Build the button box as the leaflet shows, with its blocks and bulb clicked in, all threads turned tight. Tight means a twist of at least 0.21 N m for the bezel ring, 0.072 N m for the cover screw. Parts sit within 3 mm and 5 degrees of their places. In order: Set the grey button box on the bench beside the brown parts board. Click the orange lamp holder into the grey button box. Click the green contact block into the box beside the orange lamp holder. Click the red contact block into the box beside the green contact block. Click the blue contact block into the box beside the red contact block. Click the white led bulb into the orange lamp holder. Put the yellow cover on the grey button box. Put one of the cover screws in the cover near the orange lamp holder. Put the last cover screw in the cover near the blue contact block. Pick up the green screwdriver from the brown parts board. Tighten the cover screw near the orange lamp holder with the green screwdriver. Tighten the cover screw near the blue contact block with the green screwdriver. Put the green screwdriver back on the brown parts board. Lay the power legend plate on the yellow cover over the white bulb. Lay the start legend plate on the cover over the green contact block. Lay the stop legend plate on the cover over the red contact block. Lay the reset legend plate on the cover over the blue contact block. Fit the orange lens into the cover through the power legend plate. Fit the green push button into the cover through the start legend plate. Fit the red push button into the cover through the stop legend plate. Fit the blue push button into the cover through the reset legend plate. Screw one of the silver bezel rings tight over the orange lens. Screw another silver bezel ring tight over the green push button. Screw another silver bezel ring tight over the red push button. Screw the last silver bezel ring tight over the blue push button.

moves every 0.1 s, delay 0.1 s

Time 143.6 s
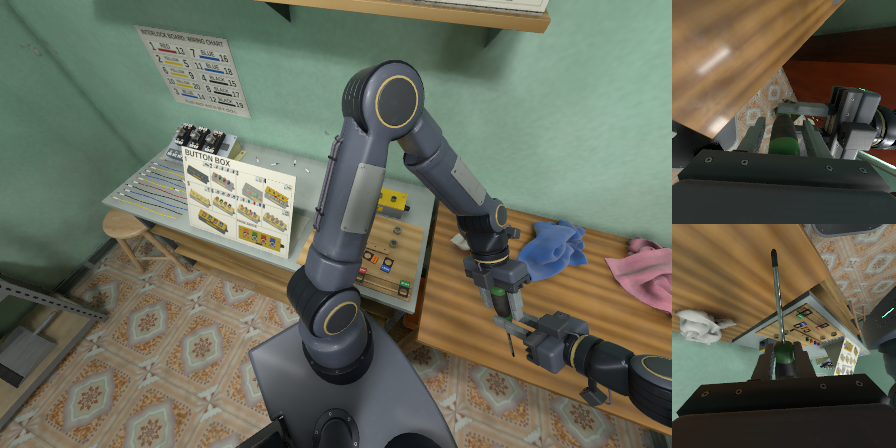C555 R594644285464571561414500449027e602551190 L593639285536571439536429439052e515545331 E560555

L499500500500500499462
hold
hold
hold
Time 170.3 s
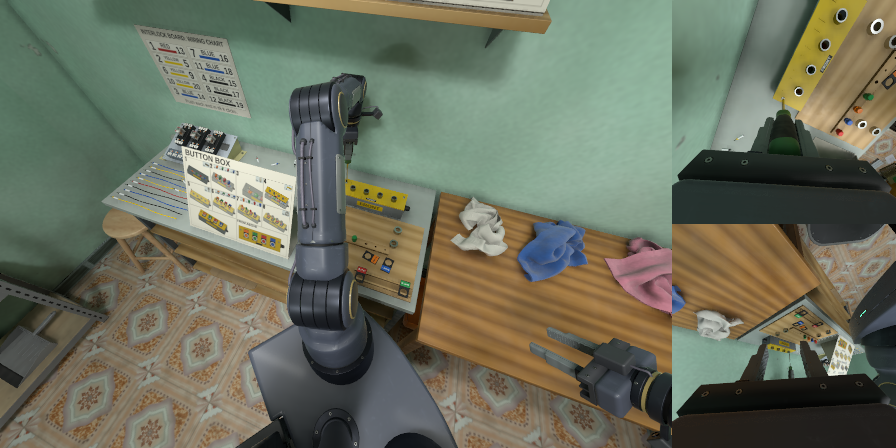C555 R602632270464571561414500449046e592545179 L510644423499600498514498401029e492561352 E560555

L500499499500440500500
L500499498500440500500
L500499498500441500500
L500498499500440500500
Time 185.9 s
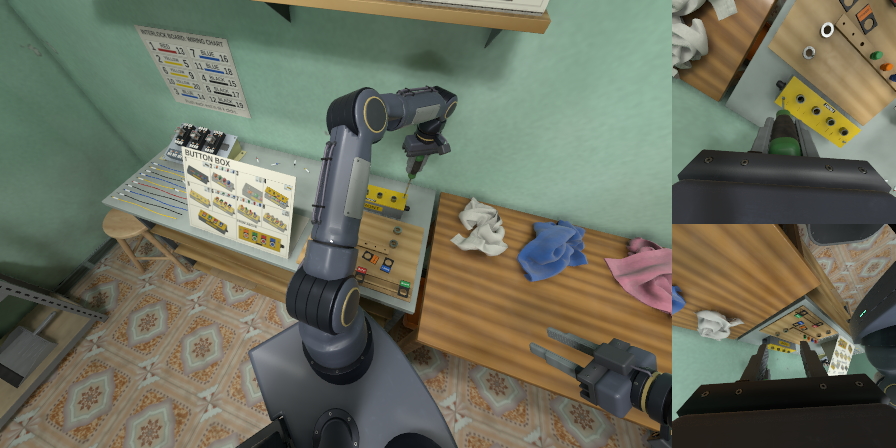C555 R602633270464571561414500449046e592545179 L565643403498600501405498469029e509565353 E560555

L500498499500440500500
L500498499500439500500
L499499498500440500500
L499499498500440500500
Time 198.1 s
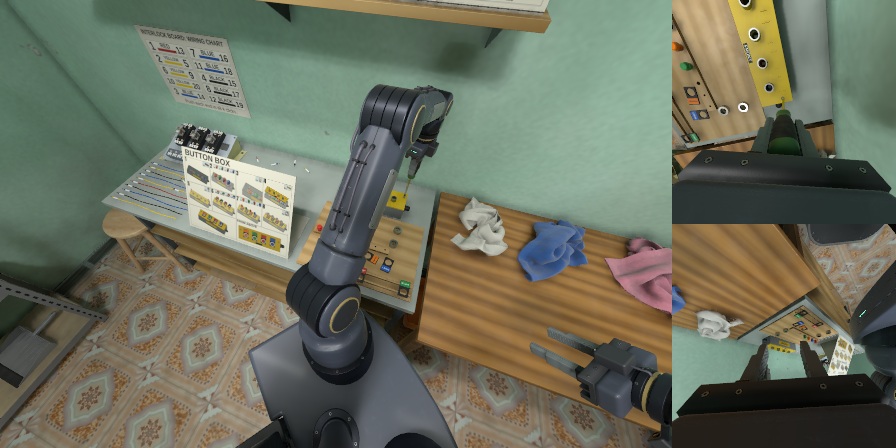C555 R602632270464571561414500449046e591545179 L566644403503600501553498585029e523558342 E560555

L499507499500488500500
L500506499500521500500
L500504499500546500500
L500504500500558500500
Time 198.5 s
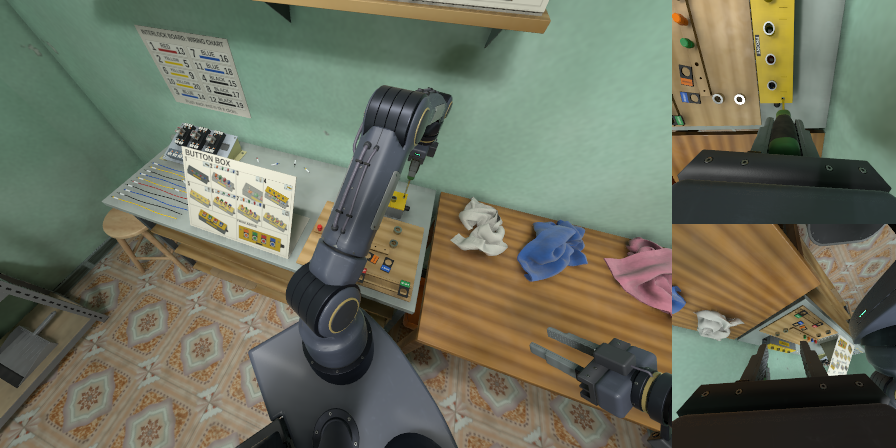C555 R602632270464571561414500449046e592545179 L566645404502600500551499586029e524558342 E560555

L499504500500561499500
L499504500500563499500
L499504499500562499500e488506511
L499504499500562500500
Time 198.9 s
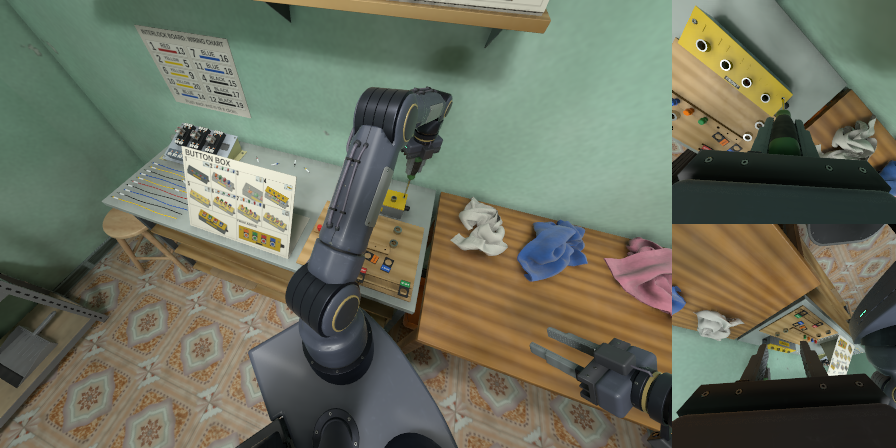C555 R602632270464571561414500449046e592545179 L566645404502600498598499519029e521560345 E560555

L499504500500562499500
L499504500500563499500
L499504500500562499500
L499504500501561499500
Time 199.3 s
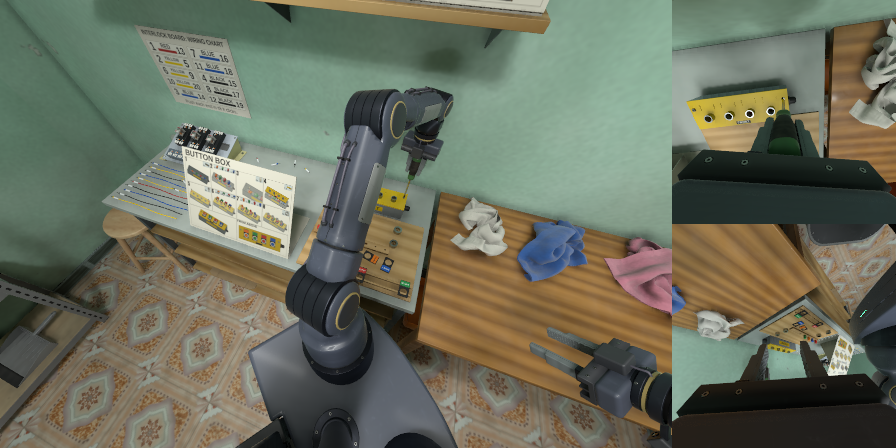C555 R602633270464571561414500449046e592545179 L566645404500600497579498438029e517562349 E560555

L499504500500562499500
L499504500500563500500
L500504500500562500500
L499504500501562499500
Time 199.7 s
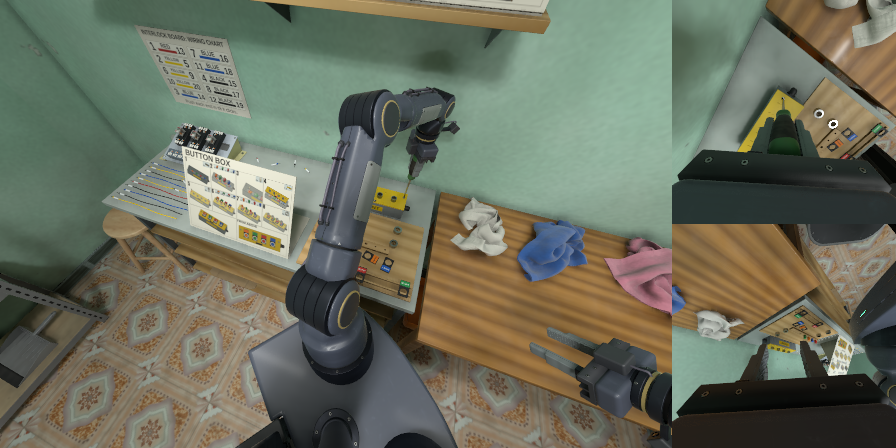C555 R602633270464571561414500449046e592545179 L566645404498600498505498400029e515564351 E560555

L499504500500562499500
L499504500500561499500
L500505500500562500500
L499505500500562499500
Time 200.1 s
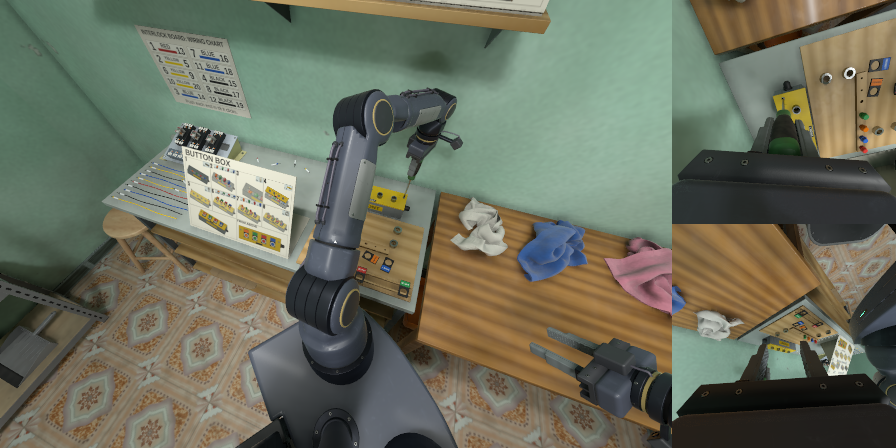C555 R602633270464571561414500449046e592545179 L566645404497600500428498431029e512565352 E560555

L499505500500563499500e488507507
L499505500500561499500e488507508
L499505500500558499500e490507507
L499505500500537499500e494505504
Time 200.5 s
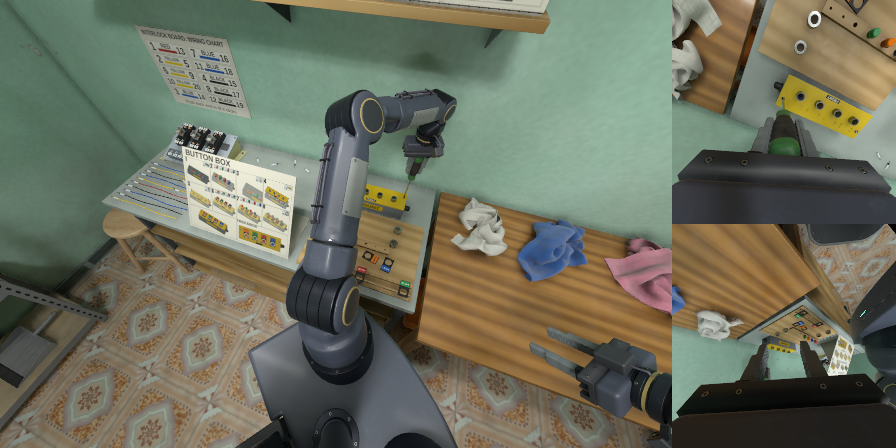C555 R602633270464571561414500449046e592545179 L566645404498600501400498509029e508567355 E560555

L499504499501517499500e497502502
Le499502501
hold
L500504500
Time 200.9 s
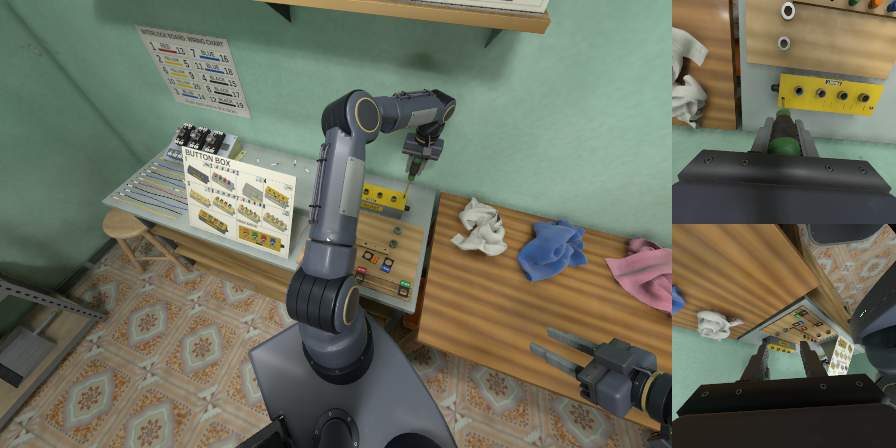C555 R602632270464571561414500449046e592545179 L566645404499600502405498532029e507567355 E560555

L500500500
L500496500500497500500
L499495500500477500500
L499496499501455499500
L499497499501443500500
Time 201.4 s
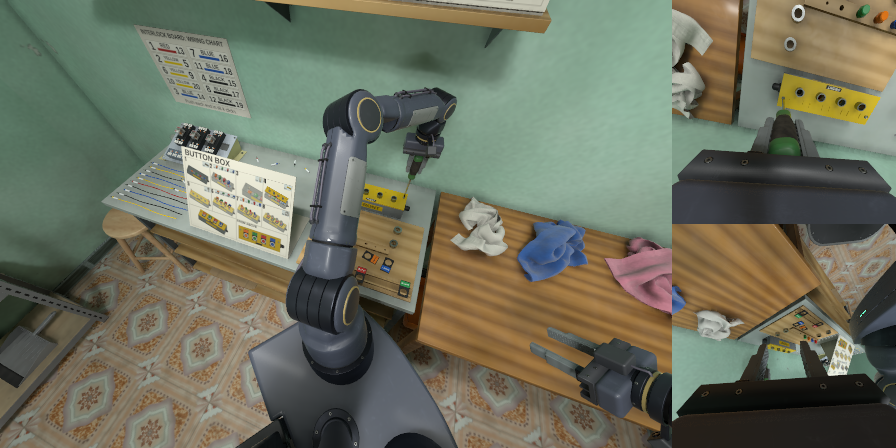C555 R602632270464571561414500449046e592545178 L566644403498600501402498520029e507567354 E560555

L499498499500440500500
L500499499500440500500
L499499499500439500500
L499498498500440500500
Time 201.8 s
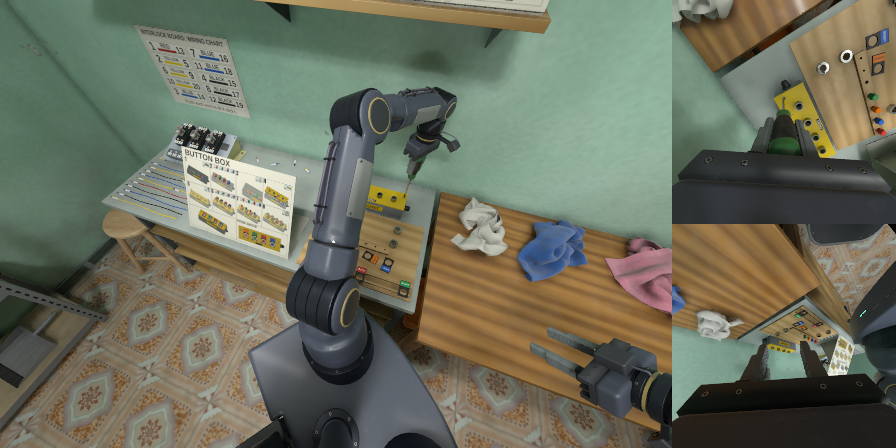C555 R602632270464571561414500449046e592545179 L565644404498600500420498441029e510565352 E560555

L499498498500440500500
L500499499500440500500e506499498
L500499499500439500500
L499500499500440500500
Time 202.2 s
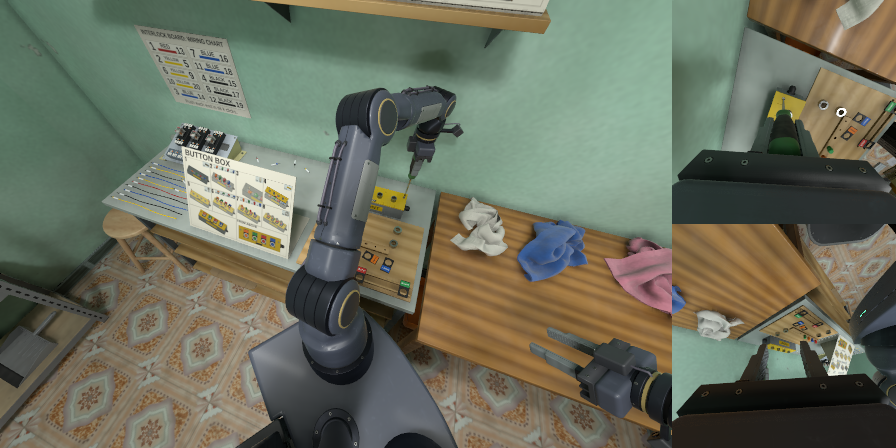C555 R602633270464571561414500449046e592545179 L566644403498600499491498400029e513563351 E560555

L500499499500440500500
L500499499500440500500
L499499499500441500500
L499499499500440500500
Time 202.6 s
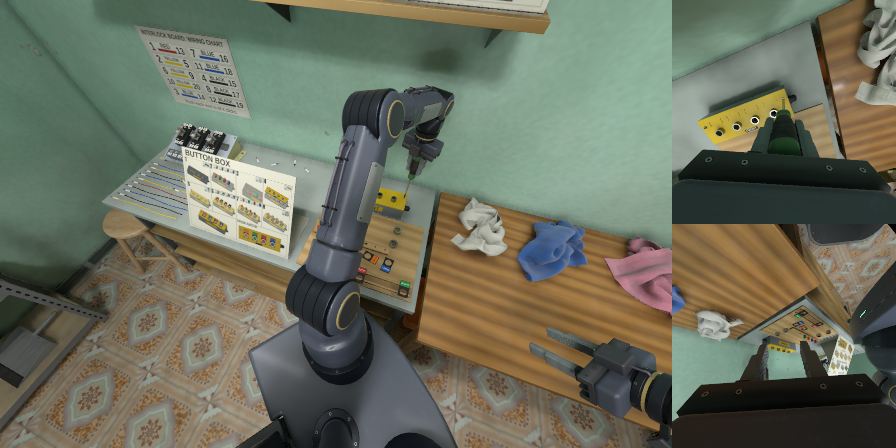C555 R602633270464571561414500449046e592545179 L566644403500600498578498437029e516562349 E560555

L500499499500441500500
L500499499500439500500
L499498499500439500500
L499498499501439500500
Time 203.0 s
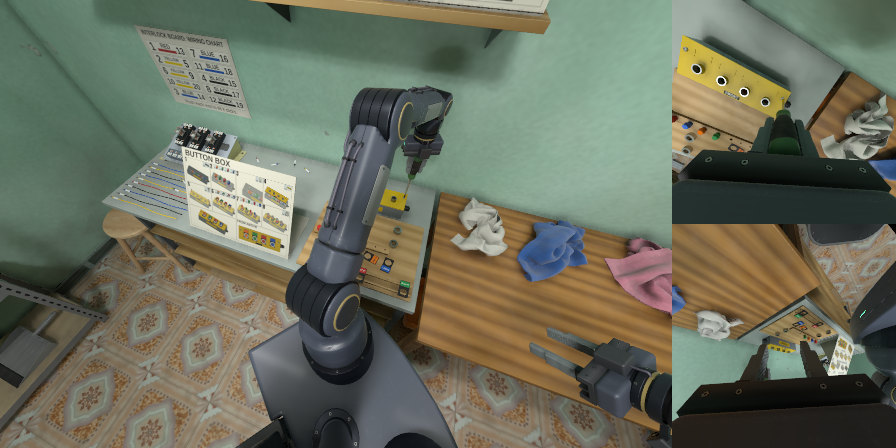C555 R602633270464571561414500449046e592545179 L566644403502600498600498505029e519560346 E560555

L499499499501440500500
L500499499500439500500e508498494
L499499500500444500500
L499503500500463500500
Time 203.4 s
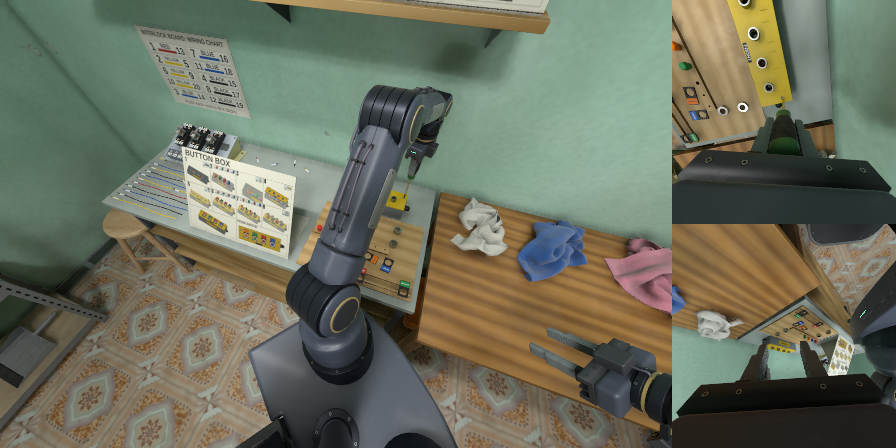C555 R602633270464571561414500449046e592545179 L566644404502600500552498585029e522558343 E560555

L500507498500489500500
L500506499500521500500
L499505500500546499500
L499505500500559499500
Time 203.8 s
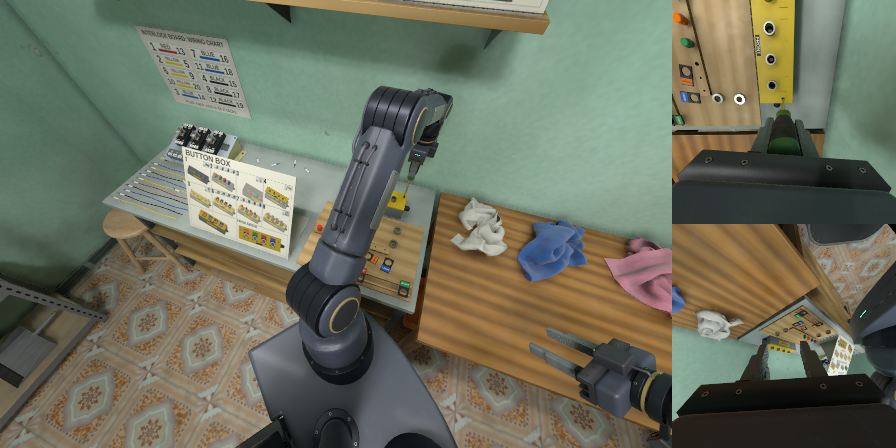C555 R602633270464571561414500449046e592545179 L566645404502600500551499586029e524559343 E560555

L499505500500561499500
L500505499501562500500
L499505499501561499500
L499505500500562499500
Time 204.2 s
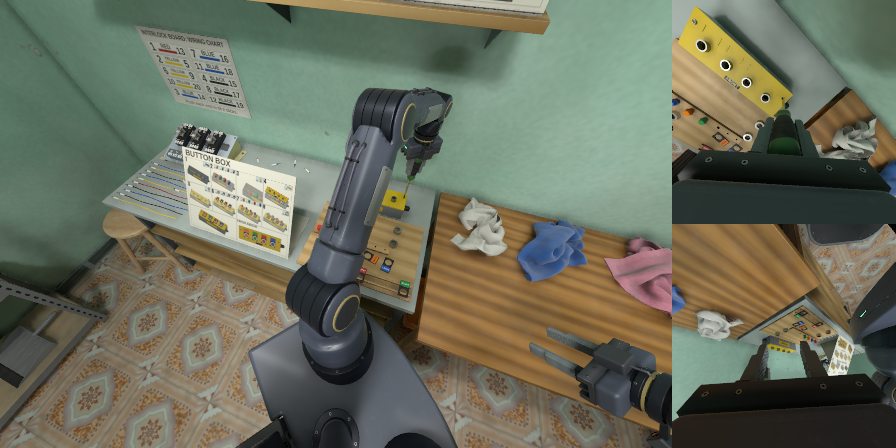C555 R602633270464571561414500449046e592545179 L566645403501600499598499519029e520560346 E560555

L499505500500562499500
L500505500500563500500
L499505500501563499500
L499505500500561499500
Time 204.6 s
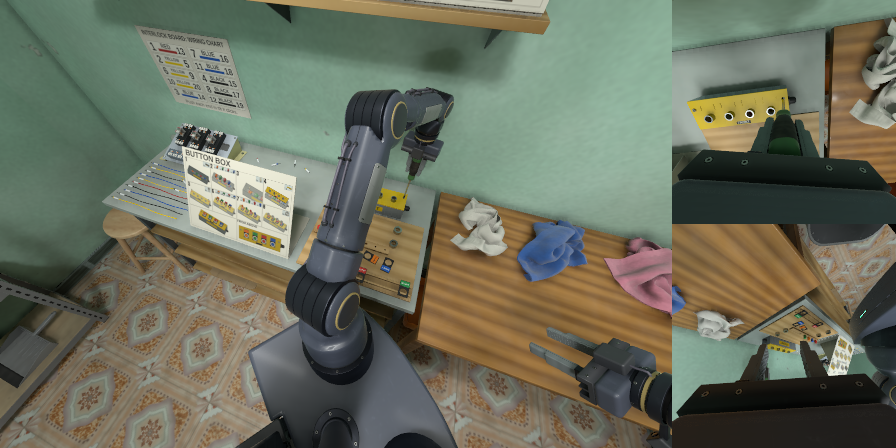C555 R602633270464571561414500449046e592545179 L566645404499600498578499437029e517562349 E560555

L499505500500560499500
L500505500500562499500e491508508
L499505500500563499500e490508508
L499505500500562499500e491507507
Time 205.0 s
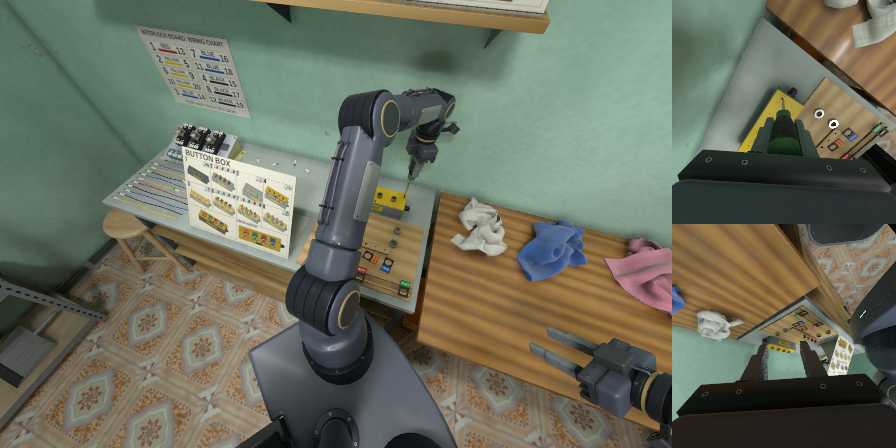C555 R602633270464571561414500449046e592545179 L566645404498600498504498400029e514564351 E560555

L499505500500561499500
L500505500500562499500
L500505500500562499500
L500505500501561499500
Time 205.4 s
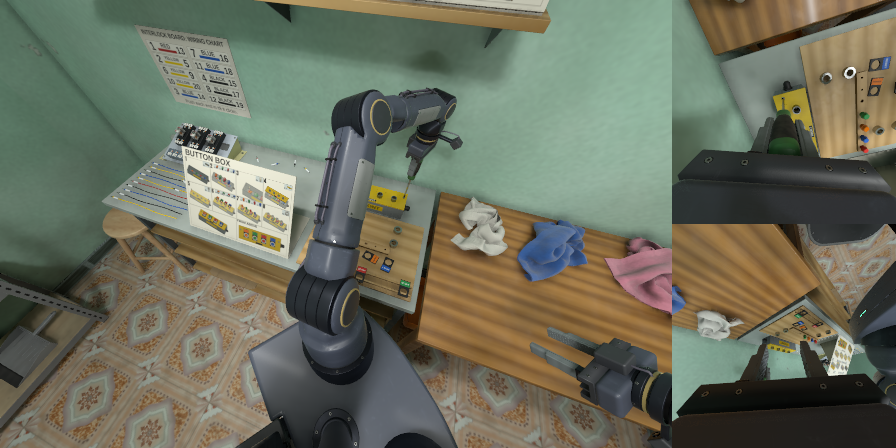C555 R602632270464571561414500449046e592545179 L566645404497600500428498431029e511566353 E560555

L499505500500562499500
L499505500500563499500
L499505500500558499500
L500505499501538499500
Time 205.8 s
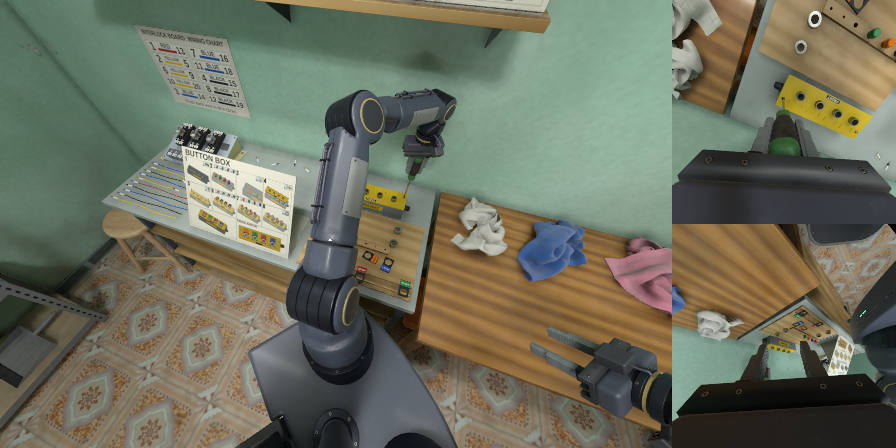C555 R602632270464571561414500449046e592545179 L566645404498600501400498509029e508567355 E560555

hold
L500505500500504500500
hold
hold
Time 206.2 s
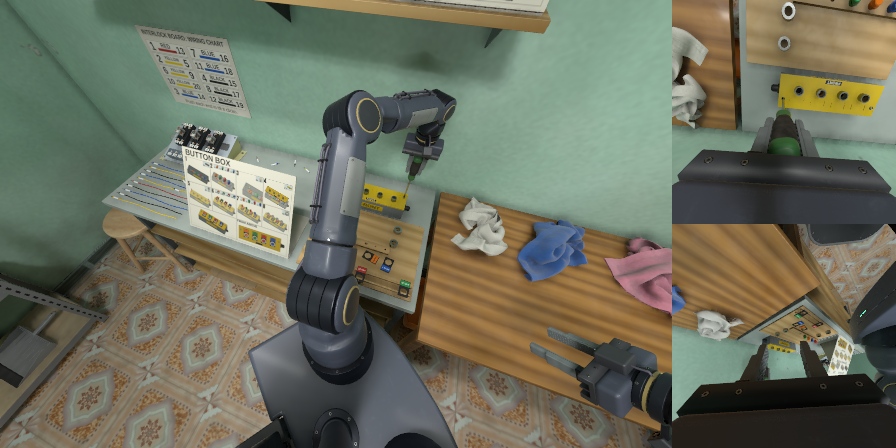C555 R602632270464571561414500449046e592545179 L566645404498600502405498532029e507567355 E560555

L499500499
L499496499501497499500
L499496499501479499500
L499496499501459499500
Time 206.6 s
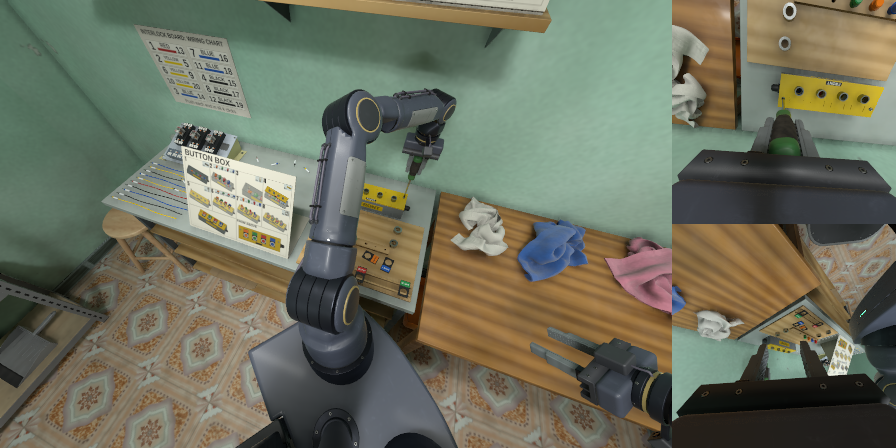C555 R602632270464571561414500449046e592545179 L566645403499600502404498527029e507567355 E560555

L499497499500448500500e507498498
L499498499500444500500
L500499499500445500500
L500499499500445500500
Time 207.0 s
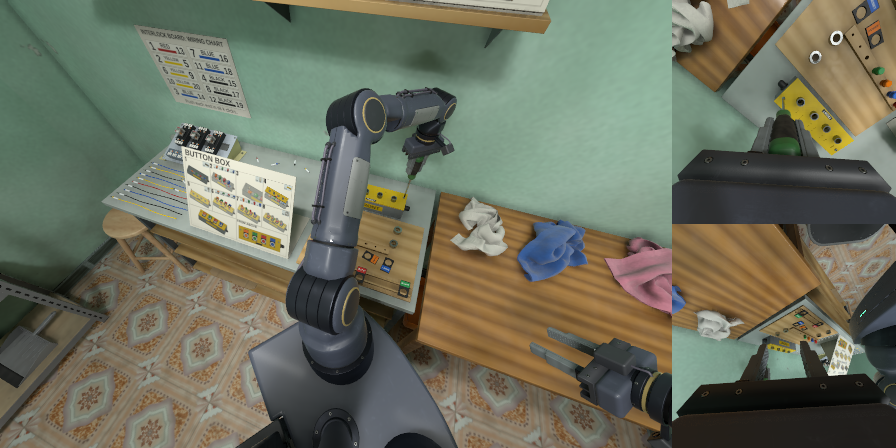C555 R602632270464571561414500449046e592545179 L566644403498600501410499456029e509566353 E560555

L499498499500445500500
L499499499500448500500
L499503499500467500500
L499507499500491500500
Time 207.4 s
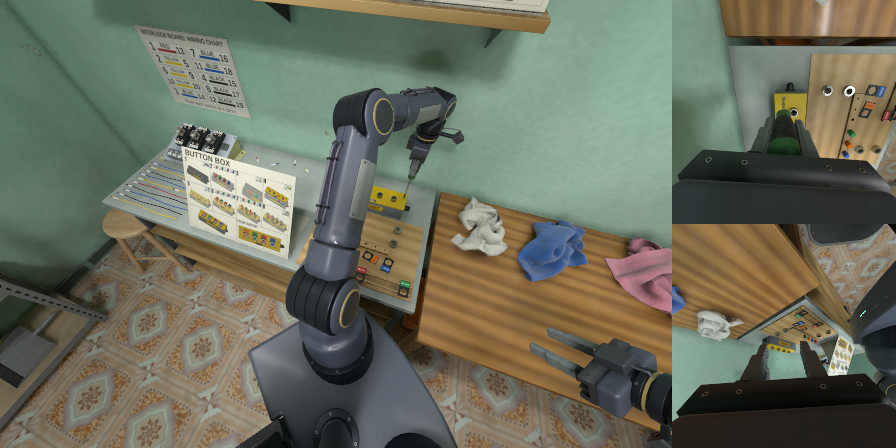C555 R602632270464571561414500449046e592545179 L565644404498600499458499409029e512564352 E560555

L500507499500518500500
L500505499500538500500
L500505499500548499500
L499505500500551499500
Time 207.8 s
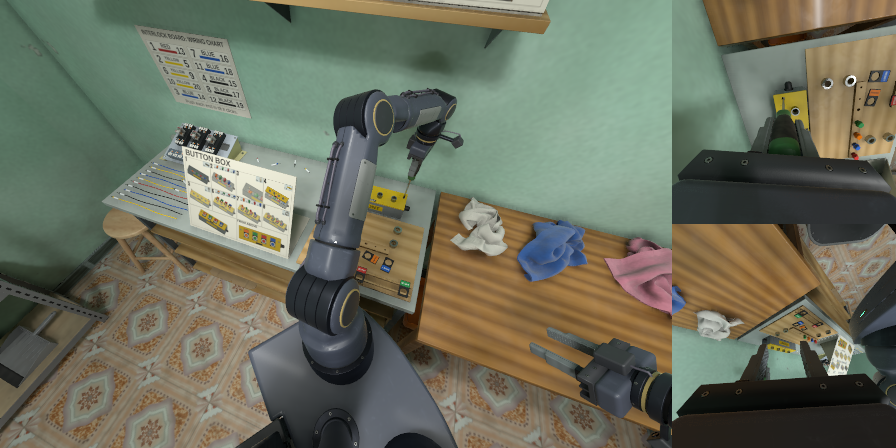C555 R602633270464571561414500449046e592545179 L566645404497600500438498422029e512565353 E560555

L499505500500552499500e490507507
L500505500500548499500
L500505499500532499500
hold
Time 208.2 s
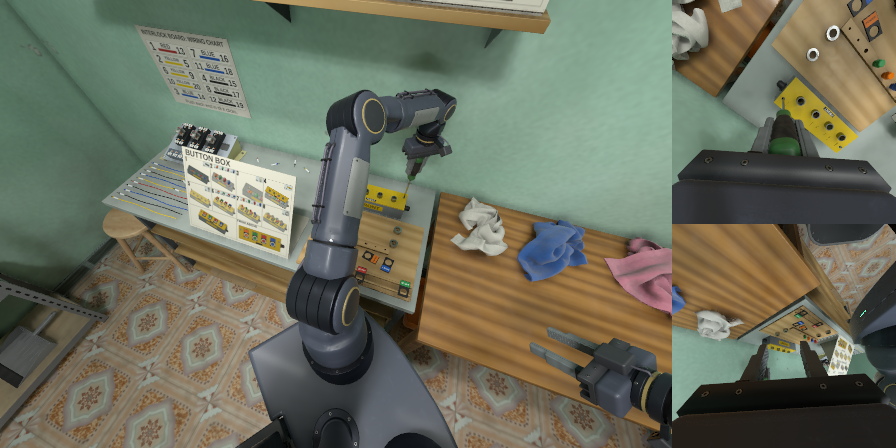C555 R602633270464571561414500449046e592545179 L566645404498600501404498472029e509567354 E560555

hold
L500505499500502500500
hold
hold
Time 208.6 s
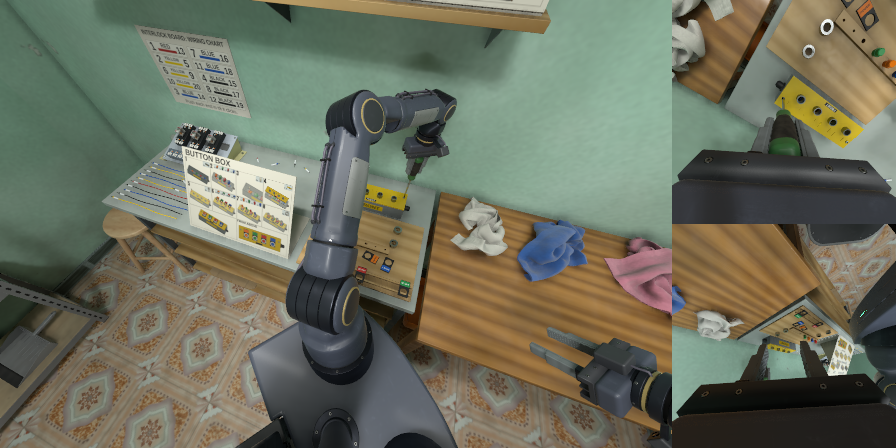C555 R602633270464571561414500449046e592545179 L566645404498600501402498482029e509567355 E560555

L499505499500499499500
L499504499500496499500
L499501500
L500497499
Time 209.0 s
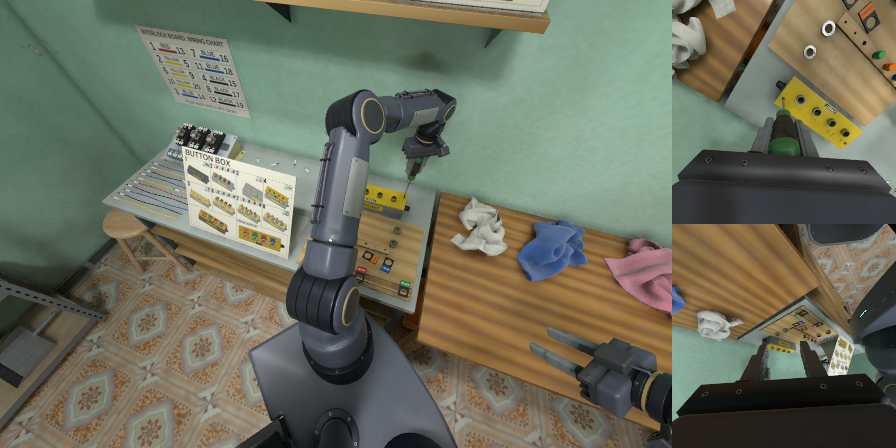C555 R602633270464571561414500449046e592545179 L566645404498600501402498479029e509567354 E560555

L500495499
L500493499
L499494499
L499496499500499500500
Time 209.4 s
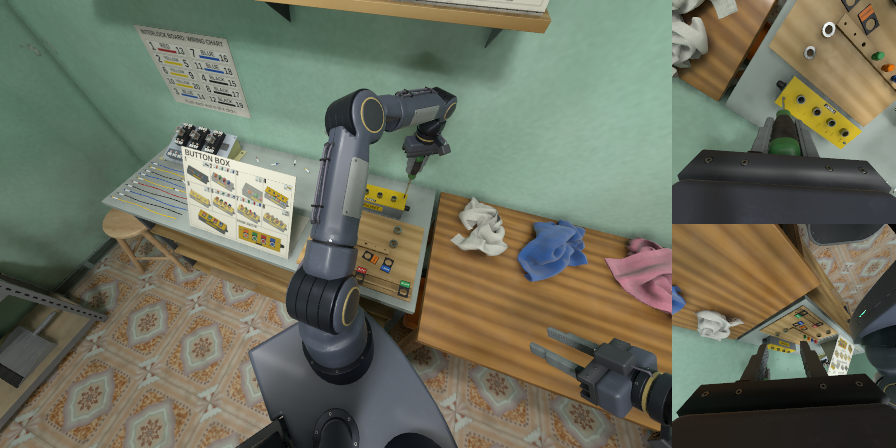C555 R602632270464571561414500449046e592545179 L566644403498600501402499479029e508566354 E560555

hold
hold
L500490499
L500482495500499500500
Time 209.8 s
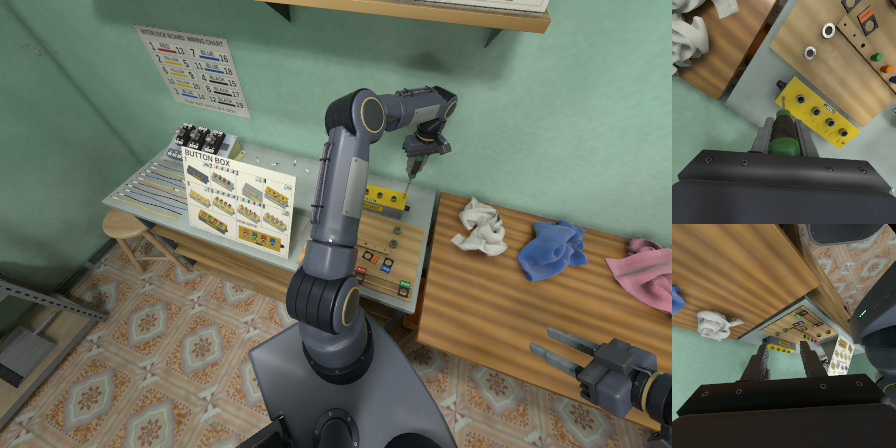C555 R602632270464571561414500449046e592545179 L565643403498600501403498478029e508566354 E560555

L504478480497492499500
L507482462494484499500
L511489447491476498500
L514497438489473497500
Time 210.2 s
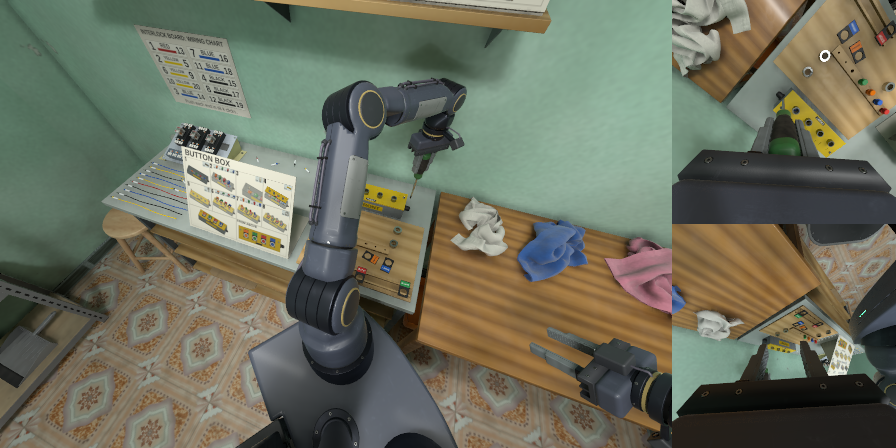C555 R602632270464571561414500449046e592545178 L567636396499600497406498467029e507561350 E560555

L515502434487471497500
L515502433487470498500
L515502434487470499500
L515502433486471500500
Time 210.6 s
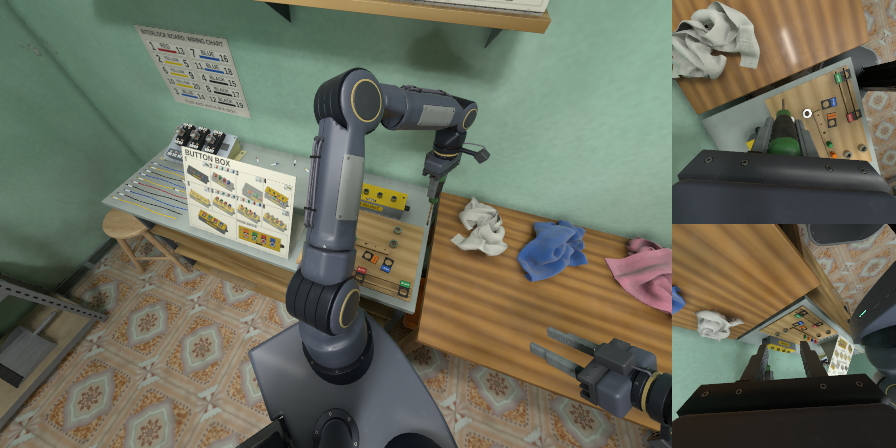C555 R602632270464571561414500449046e592545179 L574636367508598480430492429029e504553344 E560555

L515502434485472501500
L515502434484471502500
L515502434484472504500
L515501433483472505500
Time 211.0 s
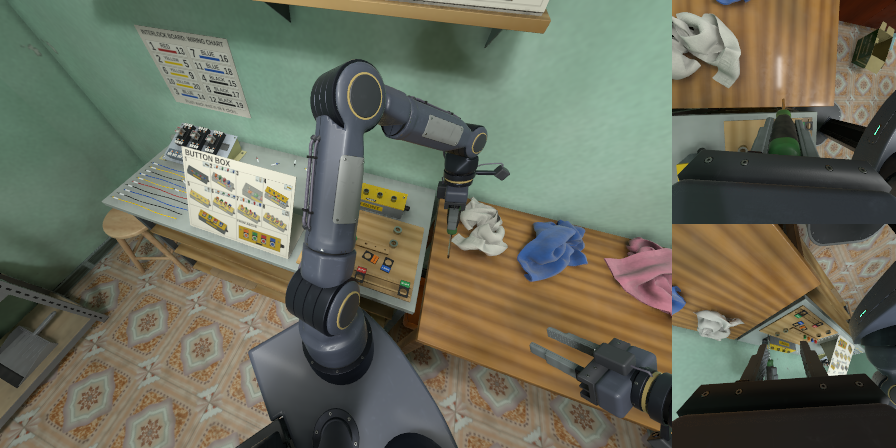C555 R602632270464571561414500449046e592545179 L581638340518592466464474411029e503548339 E560555

L516501433482473506500
L515501435482474506500e507500499
L515502435482475507500e510502500
L515501435481476508500e514502499
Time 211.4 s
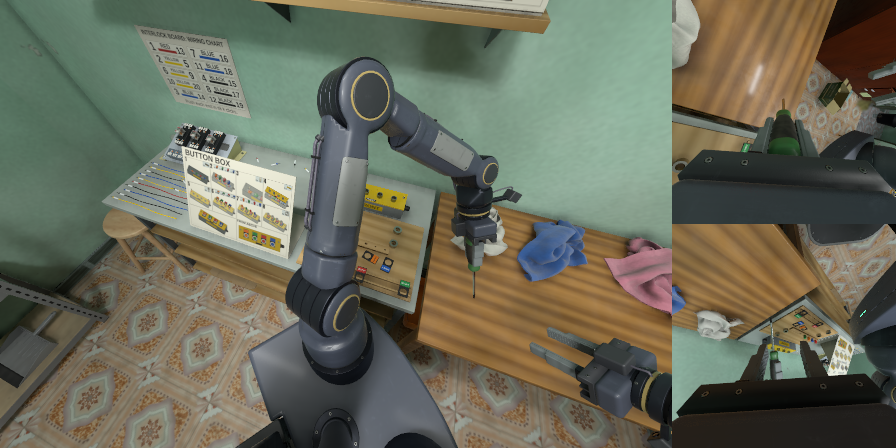C555 R602633270464571561414500449046e592545179 L586638317525585453497453412029e506547337 E560555

L514501439481478508500
L512500448483481506500
L509500463488486504500
R498499501501500500505 L506499475492491502500
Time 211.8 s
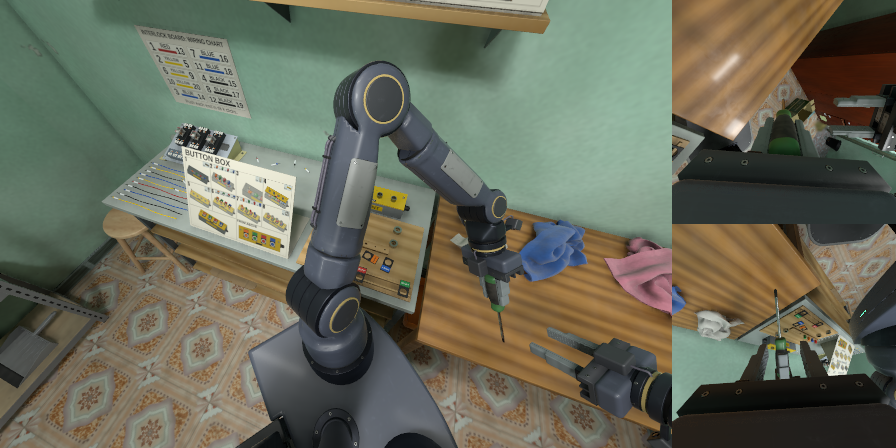C555 R602633270464571561414500449046e592545179 L593639290533574441531432433029e512548336 E560555

R497496505501499501500 L503499488495496501500
R495494509501498501500 L500499496498499500500
R496495508
R498497504
